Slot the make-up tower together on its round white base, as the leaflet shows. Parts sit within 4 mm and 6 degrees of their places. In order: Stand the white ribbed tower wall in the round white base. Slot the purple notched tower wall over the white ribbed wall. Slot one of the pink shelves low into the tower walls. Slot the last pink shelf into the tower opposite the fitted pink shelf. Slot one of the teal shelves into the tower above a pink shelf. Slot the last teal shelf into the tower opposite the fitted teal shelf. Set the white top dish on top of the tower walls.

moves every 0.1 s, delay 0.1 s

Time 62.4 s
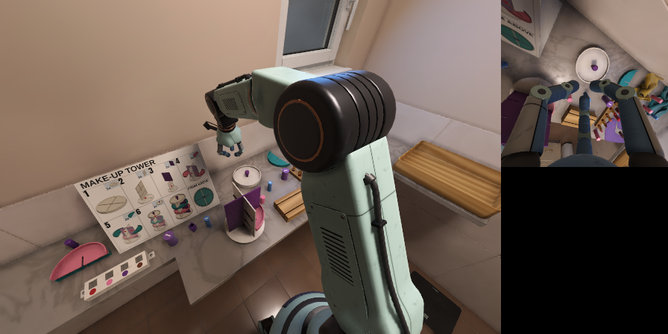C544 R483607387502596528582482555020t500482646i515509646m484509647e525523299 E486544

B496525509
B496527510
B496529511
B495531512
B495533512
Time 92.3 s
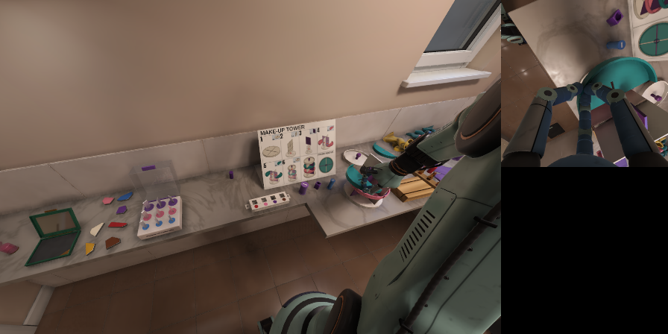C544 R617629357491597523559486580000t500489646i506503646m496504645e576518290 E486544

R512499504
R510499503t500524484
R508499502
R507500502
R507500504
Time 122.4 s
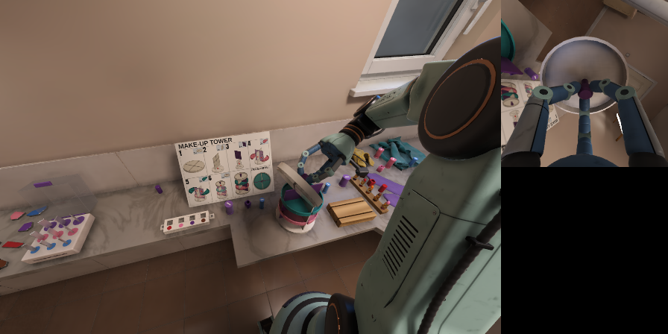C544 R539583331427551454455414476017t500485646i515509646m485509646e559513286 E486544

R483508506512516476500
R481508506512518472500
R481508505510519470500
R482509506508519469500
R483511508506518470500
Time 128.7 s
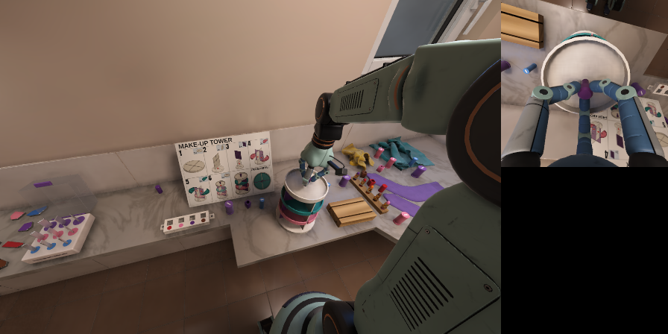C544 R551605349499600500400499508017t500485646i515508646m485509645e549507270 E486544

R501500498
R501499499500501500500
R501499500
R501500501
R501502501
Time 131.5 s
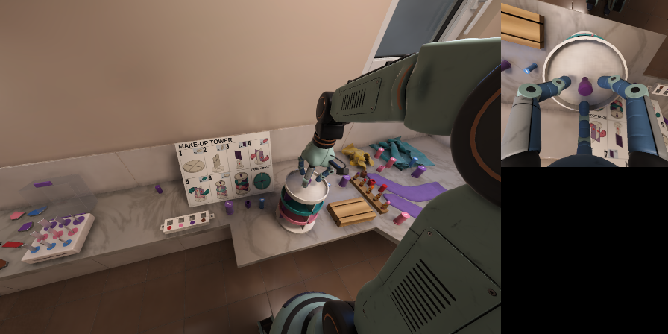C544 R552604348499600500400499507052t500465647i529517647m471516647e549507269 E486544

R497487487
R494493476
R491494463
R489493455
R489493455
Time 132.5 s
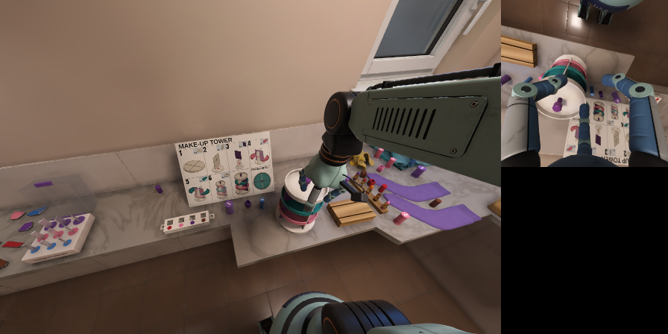C544 R545595320499600501400499507060t500462647i533519647m467519647e550506237 E486544

hold
hold
hold
hold
hold
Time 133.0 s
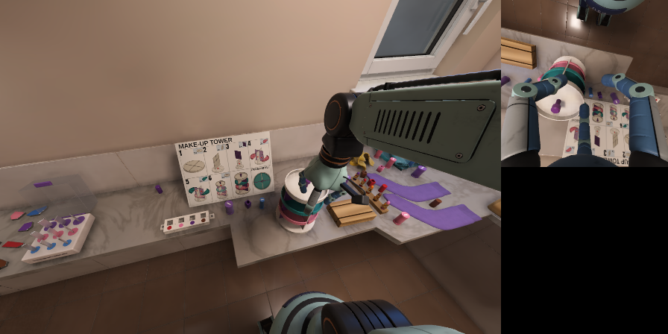C544 R545595319499600500400499507060t500462647i533519647m467519647e550506237 E486544

hold
hold
hold
hold
hold
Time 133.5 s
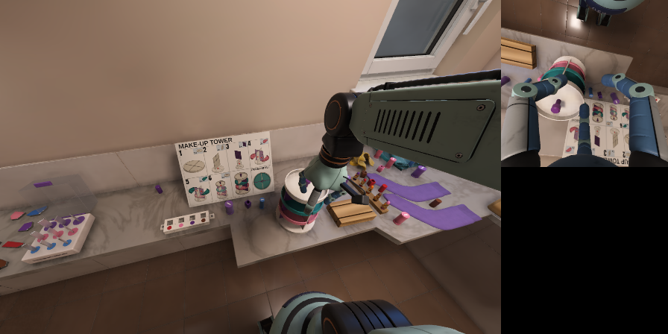C544 R545595319499600500400499507060t500462647i533519647m467519647e550506237 E486544

done
